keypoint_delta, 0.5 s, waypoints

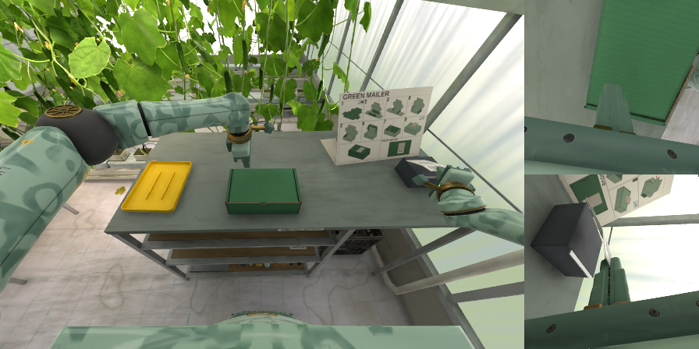R 589 425 390, 48 23 85, -1 -96 27, 0. L -53 427 425, 7 99 8, 0 8 -100, 0. Base. Head 0 49. Camera 574, 0 75 66, 100 0 0

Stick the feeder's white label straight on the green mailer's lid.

R300492476502492502502501499 L500500500
